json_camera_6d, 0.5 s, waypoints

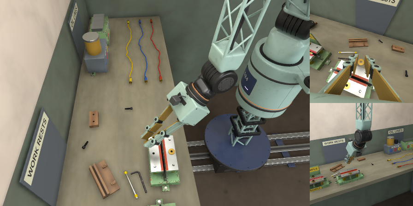R -21 133 804, -64 65 41, -33 -72 61, 24. Base. Camera 849, 0 -64 -77
{"arm": {"position": [-0.021, 0.133, 0.804], "rotation": [-0.690, -0.257, -0.677, -0.332, -0.718, 0.611], "gripper": 0.024}, "base": [0.000, 0.000, 0.000]}

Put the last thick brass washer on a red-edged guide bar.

{"arm": {"position": [-0.002, 0.173, 0.821], "rotation": [-0.702, -0.220, -0.678, -0.353, -0.720, 0.598], "gripper": 0.019}, "base": [0.000, 0.000, 0.000]}
